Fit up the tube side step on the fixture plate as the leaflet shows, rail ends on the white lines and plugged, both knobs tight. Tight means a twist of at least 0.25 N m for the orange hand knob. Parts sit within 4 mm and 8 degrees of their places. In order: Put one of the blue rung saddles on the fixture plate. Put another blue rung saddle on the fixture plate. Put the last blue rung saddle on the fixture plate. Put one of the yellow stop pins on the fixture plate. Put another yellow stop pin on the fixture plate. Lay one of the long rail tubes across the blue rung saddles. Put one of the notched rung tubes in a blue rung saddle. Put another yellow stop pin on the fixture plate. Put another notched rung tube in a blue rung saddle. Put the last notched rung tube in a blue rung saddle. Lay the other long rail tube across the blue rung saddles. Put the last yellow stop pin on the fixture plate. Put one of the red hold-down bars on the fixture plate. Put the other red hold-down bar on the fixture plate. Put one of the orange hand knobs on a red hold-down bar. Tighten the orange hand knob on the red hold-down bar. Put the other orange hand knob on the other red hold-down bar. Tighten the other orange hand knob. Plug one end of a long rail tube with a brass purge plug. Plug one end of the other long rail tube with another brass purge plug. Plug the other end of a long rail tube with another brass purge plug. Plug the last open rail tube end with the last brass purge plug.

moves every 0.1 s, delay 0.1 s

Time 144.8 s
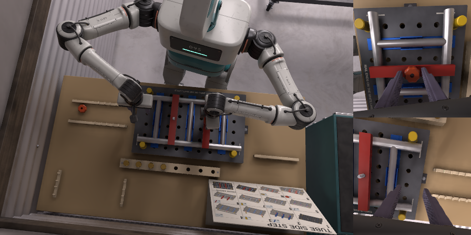C576 R458794330500600500400500509054e403725381 L531799320500600500523500403047e605740312

L500500500500443500500
L500500500500443500500
L500500500500444500500e501494501
L500500500500444500500
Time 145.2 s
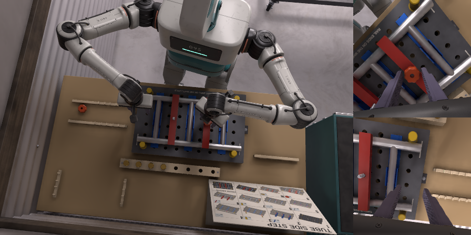C576 R458794330500600500400500509054e403725381 L531800320500600500588500453047e605737312

L500500500500444500500e501491502
L500500500500444500500
L500499500500443500500
L500500500500445501460
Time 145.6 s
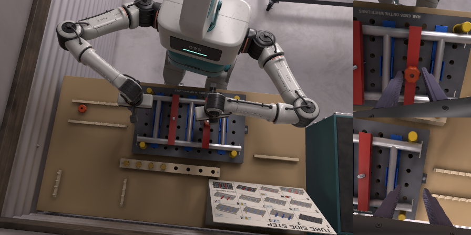C576 R458794330500600500400500509054e403725381 L531799320500600500597500524047e605735313

L500500500500463501460
L500500500500485500460
hold
L500500500500500500464
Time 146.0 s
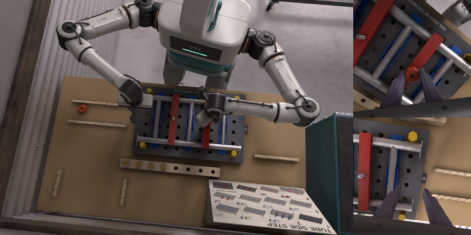C576 R458794330500600500400500509054e403725381 L531799320500600500577500564036e606734313

hold
L500500500500502500500
L500500500500519500500
L500500500500541500500e500503499
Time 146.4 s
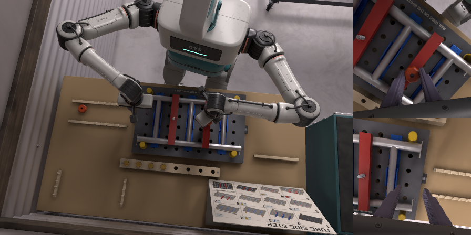C576 R458794330500600500400500509054e403725381 L531799320500600500584500555035e606734313

L500500500500553500500
L500500500500556500500
L500500500500557500500e499505499
L500500500500557500500
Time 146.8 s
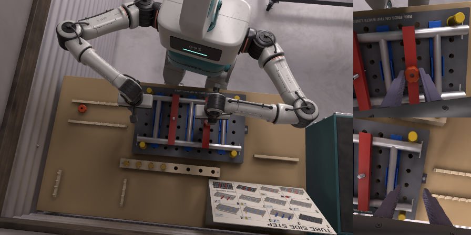C576 R458794330500600500400500509054e403725381 L531799320500600500599500487035e606736312

L500500500500556500500
L500500500500556500500
L500500500500557500500e498505499
L500500500500557500500
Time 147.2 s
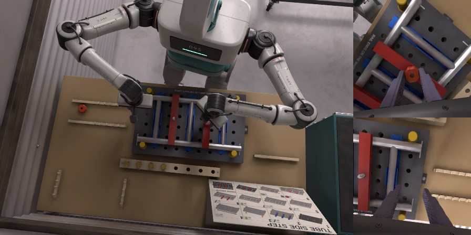C576 R458794330500600500400500509054e403725381 L531799320500600500546500411035e605739312

L500500500500556500500
L500500500500556500500e501502500
L500500500500557500500
L500500500500557500500
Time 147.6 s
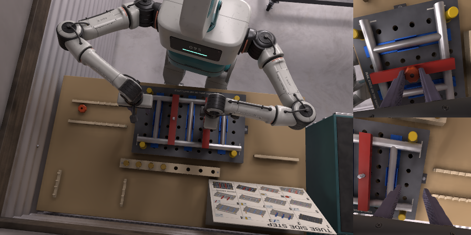C576 R458794330500600500400500509054e403726381 L531800320500600500465500406035e605741312

L500500500500557500500
L500500500500556500500
L500500500500556500500e499504499
L500500500500557500500
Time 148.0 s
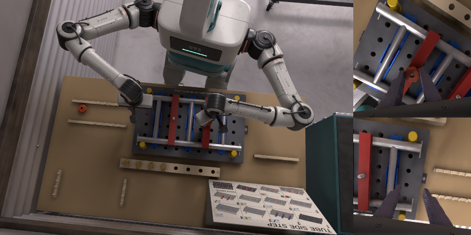C576 R458794330500600500400500509054e403725381 L531800320500600500407500464035e605744311

L500500500500557500500
L500500500500556500500e499502500
L500500500500556500500
L500500500500557500500
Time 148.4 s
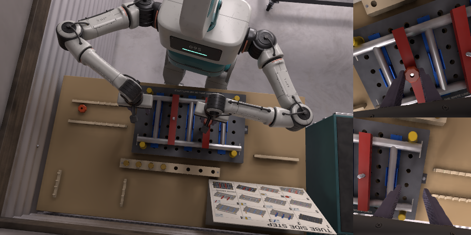C576 R458794330500600500400500509054e403725380 L531800320500600500407500536035e604745311

L500500500500557500500
L500500500500555500500
L500500500500544500500e500501500
L501500500500529500500
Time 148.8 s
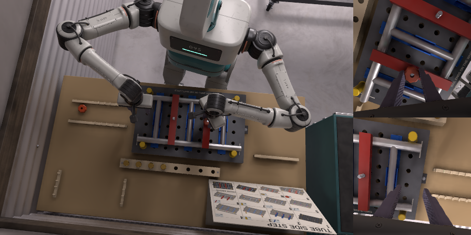C576 R458794330500600500400500509054e403725381 L531800320500600500463500593035e604747311

L501500500500520500500
L501500500500518500500
L500500500500519500500
L500500500500517500500e495519499
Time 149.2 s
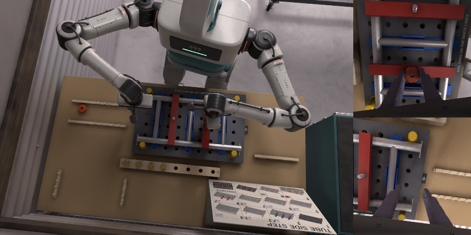C576 R458794330500600500400500509054e403725381 L531800320500600500498500600035e604748311

L500500500500510500500e492529498
hold
hold
hold
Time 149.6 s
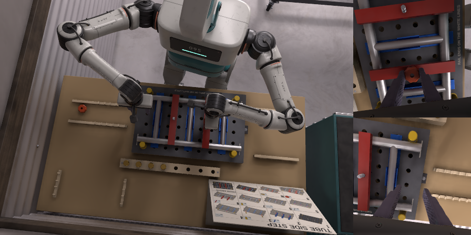C576 R458794330500600500400500509054e403726381 L531800320500600500507500600035e602755310

L501500500500500500512
hold
hold
L500500500
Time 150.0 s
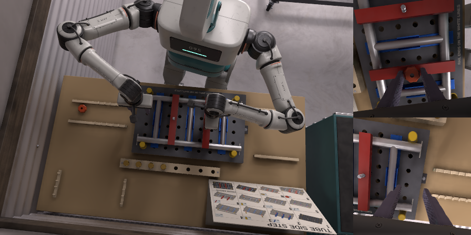C576 R458794330500600500400500509054e403726381 L531800320500600500507500600047e602755310

L499500500500499500500
L499500500500483500500e505482500
L500500500500461500500e507473502
L501499500500447500500
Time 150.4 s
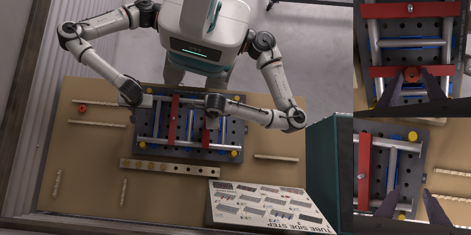C576 R458794330500600500400500509054e403726381 L531800320500600500479500598047e603749311

L500500500500444500500e503491501
L500501500500444500500
L500500500500444500500
L500500500500443500500
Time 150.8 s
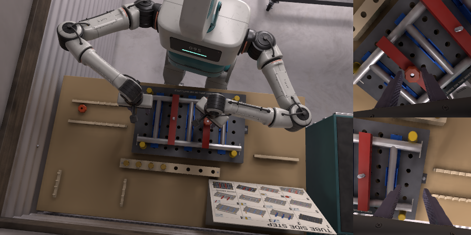C576 R458794330500600500400500509054e403726381 L531800320500600500413500550047e604746311

L500500500500443500500e501493501
L500500500500444500500
L500500500500444500500
L500500500500444500500
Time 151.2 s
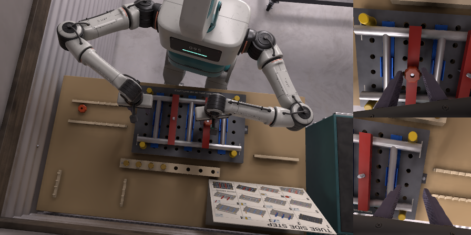C576 R458794330500600500400500509054e403726381 L531800320500600500405500468047e605744311

L500499500500444500500e500494501
R507500504500500499500 L500500500500443500500
R517499509500500498495 L500500500500443500500
R530499514499500495500 L500500500500444499500e501491501
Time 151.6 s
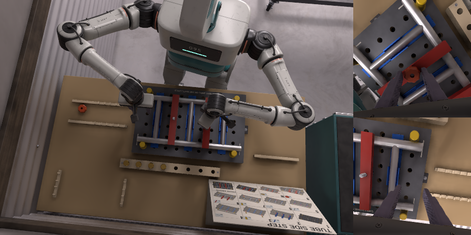C576 R462794332501600500400501509054e403726380 L531800320499600500461500408047e605742312

R540498518499500491478 L500500500500444499500
R545498522499500488500 L500500500500443500500
R547498523499500487473 L500500500500443500500
R547499522499500488500 L500500500500444500500
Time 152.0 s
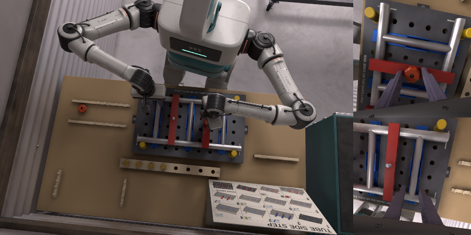C576 R480793340517599498402517509015e404726379 L531800320500600500543500410047e605739312

R547500522499500488500e504500493 L500500500500444500500e501492502
R547504522499500487500e506501492 L500500500500444500500
R545510522499500487500 L500500501500444500500
R539521518500500488500 L500500500500443500500
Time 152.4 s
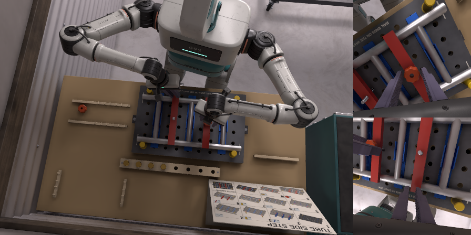C576 R498794349532595496406532509016e405726377 L531800320500600500593500462047e606737313

R531531513500500488500 L500500500500443500500
R520532509499500490500 L500500500500444500500
R509527505499500494500 L499500500500445500460e501491502
R503517501 L500499500500460500460
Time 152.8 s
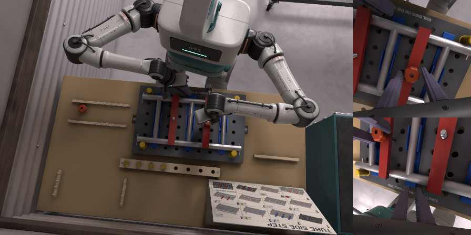C576 R510807355546589496412546509016e406736372 L531800320500600500585500553047e606734313

L500500500500483500460
R500501500 L500500500500497500490
L500500500500501500490
R499500499 L500500500500517500490
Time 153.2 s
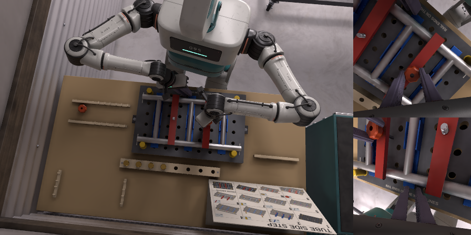C576 R510809355546588496412547509016e406737372 L531800320500600500576500565036e606733313

R499500497 L500500500500539500500
R500500496 L500500500500553500500
R500500496 L500500500500556500500e501505499
R500500496 L500500500500556500500
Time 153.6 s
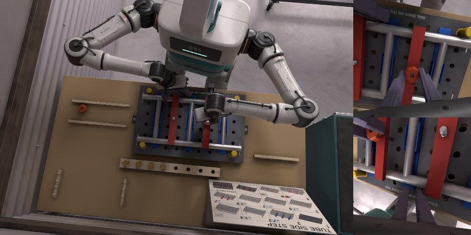C576 R510809353546588496412547509016e406738372 L531800320500600500600500502036e605736313

R499500496 L500500500500557500500
R500500497 L500500500500557500500
L500500500500556500500e501505499
L500500500501556500500
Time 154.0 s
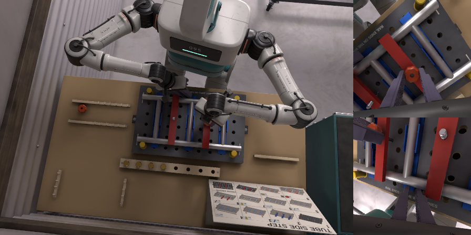C576 R510809353546589496412547509016e406738371 L531800320500600499568500426036e605739312

L500500500501557500500
L501500500500557500500
L501500500500556500500e500503500
L501500500501556500500
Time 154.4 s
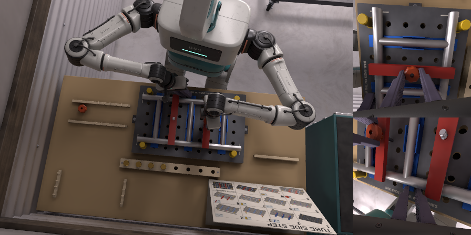C576 R510809353546588496412547509015e406738371 L531800320500600499490499401036e605741312

L500500500500557500500
L501500500500557500500
L501500500500556499500e498503499
L501500500500556499500
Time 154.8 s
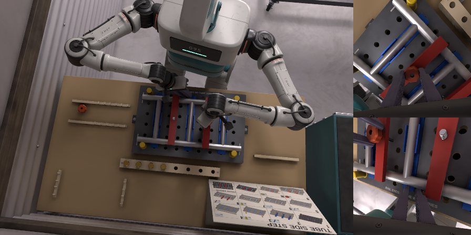C576 R510809353546588496412547509016e406738371 L531800320500600500419499442036e605744311

L500500500500557500500
L501500500500557499500
L501500500500557499500e498503499
L500500500500556500500
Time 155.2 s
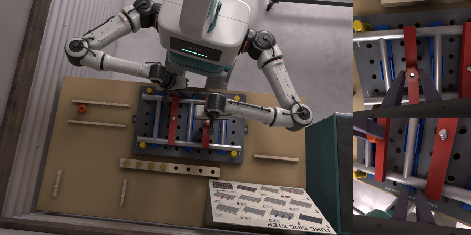C576 R510809353546588496412547509015e406738371 L531800320500600500403500523036e605746311

L500500500500556500500
L500500500500557500500e499502500
Re499498501 L500500500500556500500
L500500500500548500500
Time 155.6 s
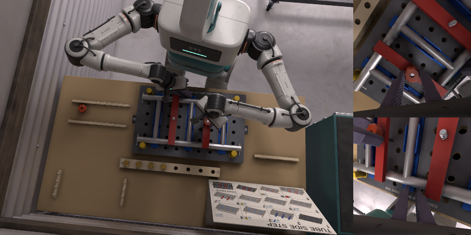C576 R510809353546588496412547509015e406738371 L531800320500600500452500588036e604747311

L500500500500536500500
R499500498499500500497 L500500500500529500500
L500500500500527500500e498512498
L501500500500521500500e495521499
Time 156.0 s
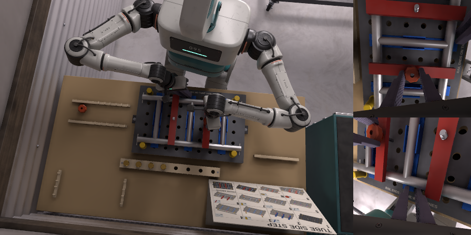C576 R510809353546589496412547508013e406737372 L531800320500600500498500600036e603750311

hold
hold
L501500500500500500500
R500500498
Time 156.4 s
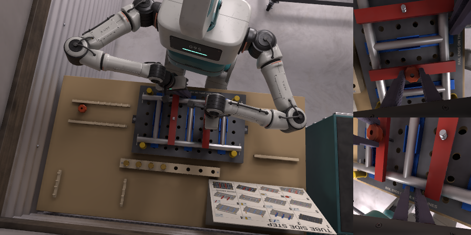C576 R510809353547588496412547508013e406736371 L531800320500600500507500600036e603753310

hold
hold
Le498506500
hold
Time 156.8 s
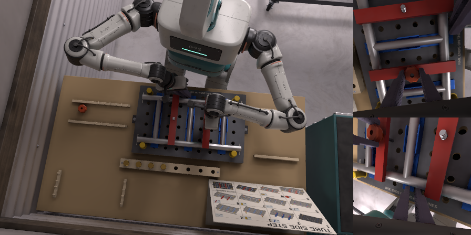C576 R510809353546588496412547508013e406736371 L531800320500600500507500600036e602754310

L501500500500499500512
hold
hold
hold
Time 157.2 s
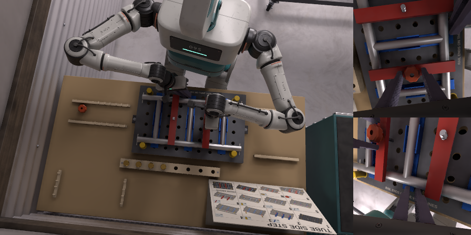C576 R510809353546588496412547508013e406736371 L531800320500600500507500600048e602755310

L499500500500493500500e502492500
L499501500500473500500e506475500
L500500500500453500500
L500500499500444500500e504489501
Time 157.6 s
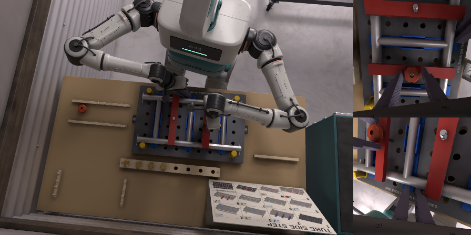C576 R510809353547588496412547508013e406736371 L531800320500600500470500595048e604749311

L500500499500444500500
L500500500500444500500
L500500500500443500500e502494501
L500500500500443500500
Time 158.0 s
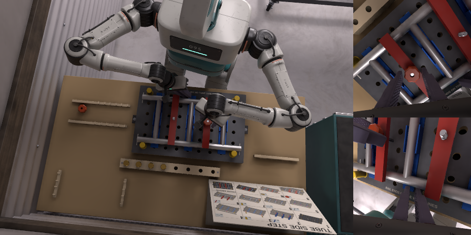C576 R510809353546588496412547508013e406737371 L531800320500600500408500540048e604746311

L500499500500444500500
L500500500500444500500
L500501500500444500500
L500500500500444500500
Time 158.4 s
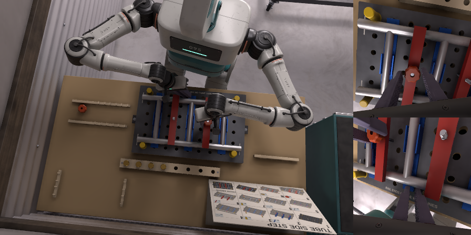C576 R510809353546588496412547508013e406737371 L531800320500600500409500458048e605745311

L500500500500443499500e501492500
L500500500500443499500
L500500499500444500500
L500500499500444500500
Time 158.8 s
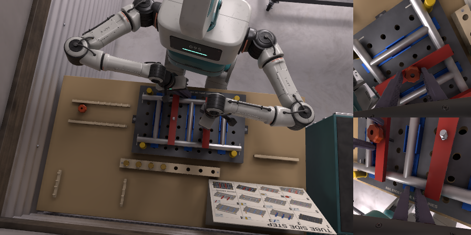C576 R510809353547588496412547508013e406736371 L531800320500600500471500404048e605742311

L500500500500443500500
L500500500500443500500e501493501
L500501500500444500500
L500500500500444500500
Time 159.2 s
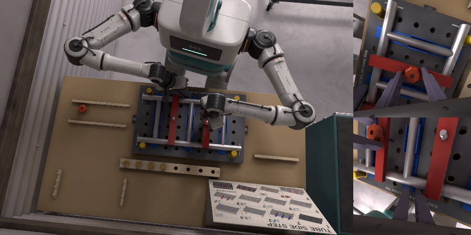C576 R510809353546588496412547508013e406736371 L531800320500600500553500415048e605740312

L500500500500444500500
L500500499500444500500e500494501
L500500499500444500500
L500500500500443500500
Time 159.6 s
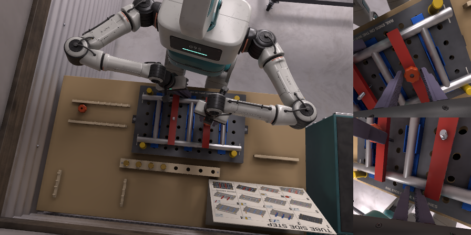C576 R510809353546588496412547508013e406736371 L531800320500600500598500482048e605738312

L500500500500443500500e502492502
L500500500500444500500
L500500500500451500460
L500500500500472501460
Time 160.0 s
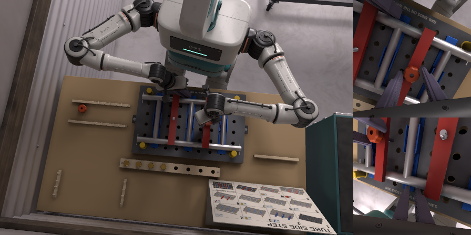C576 R510809353546588496412547508013e406737371 L531800320500600500581500559048e605735313

L500500500500491501460
L500500499500499500500
L501500500500500499490
L501500500500500499490
L501500500500507499490
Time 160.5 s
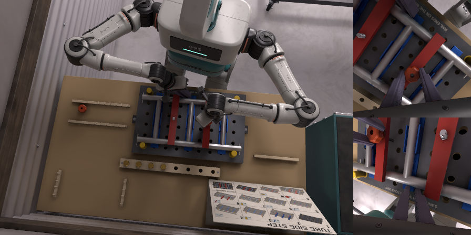C576 R510809353546588496412547508013e406736371 L531800320499600500576501565036e606735313

L501500500500528499500
L501500500500547499500
L500500500500555499500e498504498
L500500500500556499500
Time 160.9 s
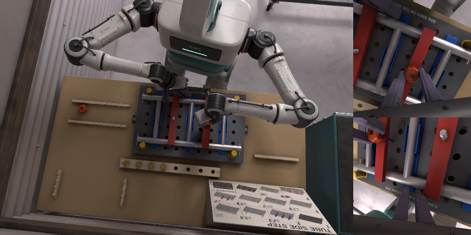C576 R510809353547588496412547508013e406736371 L531800320499600500597501523036e606738312

L500500500500556499500
L501500500500556499500
L501500500500556500500e499502500
L500500500500556500500
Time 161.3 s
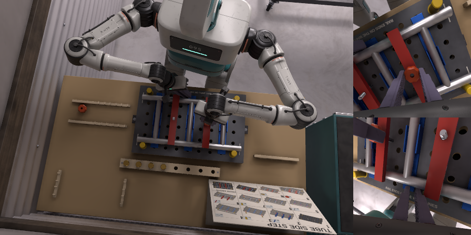C576 R510809353546588496412547508013e406736371 L531800320500600500588500452036e605740312

L500500500500556500500
L500500500500556500500
L500500500500556500500
L500500500500556500500e499502499
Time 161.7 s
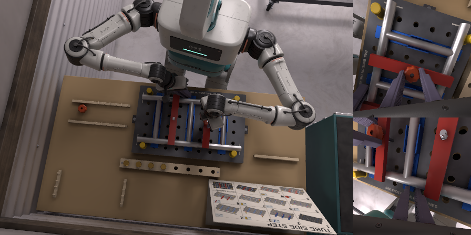C576 R510809353546588496412547508013e406736371 L531800320500600500512500401036e605743311

L500500500500556500500
L500500500500556500500
L500500500500556500500
L500500500500556500500
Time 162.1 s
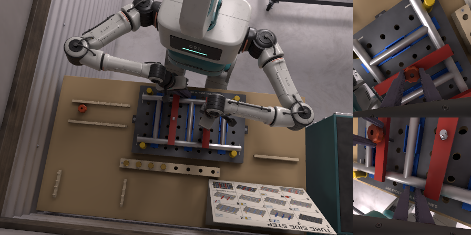C576 R510809353546588496412547508013e406736371 L531800320500600500443500418036e605743311

L500500500500556500500e501502500
L500500500500556500500
L500500500500556500500
L500500500500556500500
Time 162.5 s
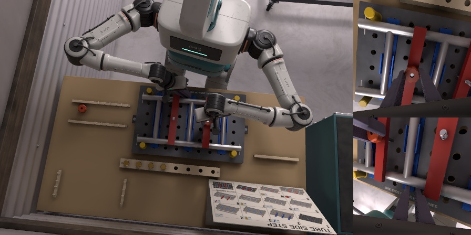C576 R510809353547588496412547508013e406736371 L531800320500600500400500498036e604746311

L500500500500556500500e502501500
L500500500501556500500
L501500500501556500500
L501500500501556500500
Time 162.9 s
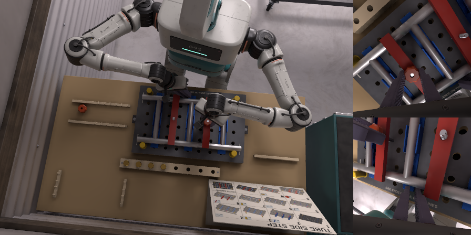C576 R510809353546588496412547508013e406736371 L531800320500600499431500573036e604747311

L500500500501557500500
L500500500501551500500
L500501500500531500490e500500500
L501501500500512500490
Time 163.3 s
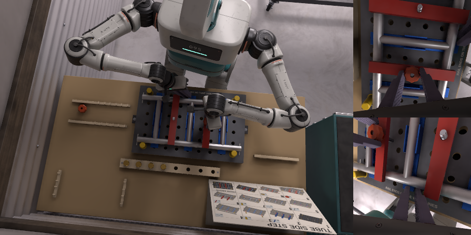C576 R510809353546588496412547508013e406736371 L531800320500600500497500600039e604749311

L501501500500504500490
L500501500500502500490
hold
hold
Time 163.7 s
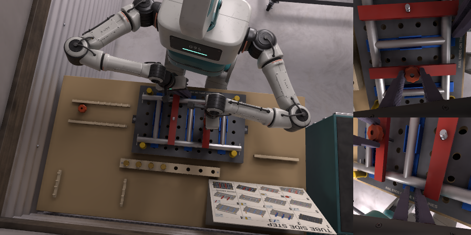C576 R510809353546588496412547508013e406736371 L531800320500600499501501600038e604748311

hold
hold
hold
L500501500501501500512
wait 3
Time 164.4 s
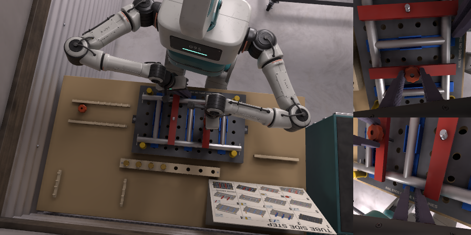C576 R510809353546588496412547508013e406736371 L531800320500600500501500600039e604749311

hold
hold
L500499500
R500491502 L500491500
R500481506500500500500 L500481499
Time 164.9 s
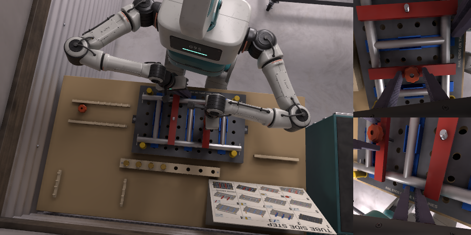C576 R510809353546588496412547508013e406735371 L531800320500600500502500600050e604748311

R491473509500497501500 L504481499500493500500
R480471508500492502500 L508487497499483500496
R463478504500484504500 L514493495500472499500
R446489500500477506511 L520496492500462499494
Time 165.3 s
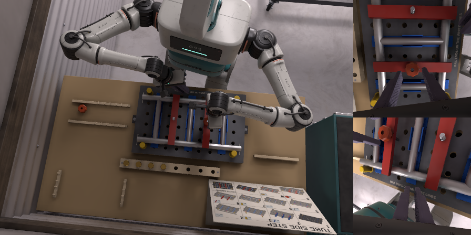C576 R504797356545590499410545500013e401732380 L533793319500600500485500599050e607745312

R436499497500473507500 L523499491500457500500e525496511
R433505495499471508523 L523501492500457500500e525496512
R433507494498470508500 L520502493500465500500
R432508492497471508524 L517502494500476500500
